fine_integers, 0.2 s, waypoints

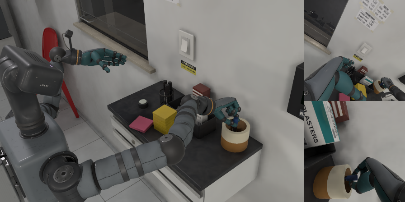R 691 -192 108, 39 -54 -75, 91 32 25, 5, tips 15 31 124, 16 57 126, 7 45 63, -10 43 56, -22 42 51. L 455 225 268, 41 -85 -33, -89 -45 5, 96, tips 15 12 123, 21 -106 124, 4 -106 125, -13 -107 122, -28 -104 102. Camera -57 -775 862, 45 68 -58, 80 -59 -7
69115,-19174,10754,14895,19175,-2537,548,1469,3063,12443,1584,5726,12561,655,4497,6313,-981,4282,5585,-2196,4195,5055,45466,22494,26844,18472,-10907,12643,9600,1502,1195,12309,2112,-10563,12425,397,-10616,12531,-1257,-10692,12153,-2815,-10435,10223

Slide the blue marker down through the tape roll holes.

69117,-19189,10643,14898,19182,-2542,0,1681,4030,12155,1686,4862,12272,651,4489,6311,-1064,4363,5585,-2157,4160,5112,45495,22477,26840,18473,-10920,12651,9600,1502,1195,12309,2112,-10563,12425,397,-10616,12531,-1257,-10692,12153,-2815,-10435,10223
